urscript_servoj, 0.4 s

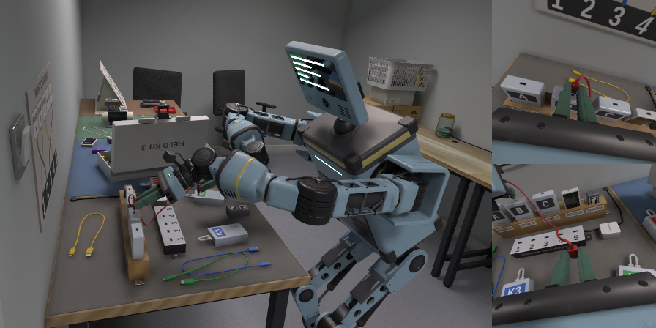R joints 132 30 -100 123 -147 87 98, 579 -87 107, 87 0 -49, 1 -100 1, 15. L joints 126 14 -90 67 -141 61 69, 794 71 144, 87 0 -49, 1 -100 1, 11. Torso joints 322. Base. Camera 887 1020 630, -35 -87 -35, -93 34 9
servoj([2.2999, 0.5204, -1.7504, 2.1430, -2.5657, 1.5195, 1.7134]) # right
rq_move(221) # right
servoj([2.2029, 0.2363, -1.5668, 1.1761, -2.4623, 1.0604, 1.2041]) # left
rq_move(229) # left
set_torso([0.322])
set_base([0.000, 0.000, 0.0000])

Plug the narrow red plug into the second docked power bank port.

servoj([2.2993, 0.5201, -1.7506, 2.1412, -2.5659, 1.5180, 1.7127]) # right
rq_move(255) # right
servoj([2.1839, 0.2357, -1.5723, 1.1753, -2.4823, 1.0505, 1.2176]) # left
rq_move(255) # left
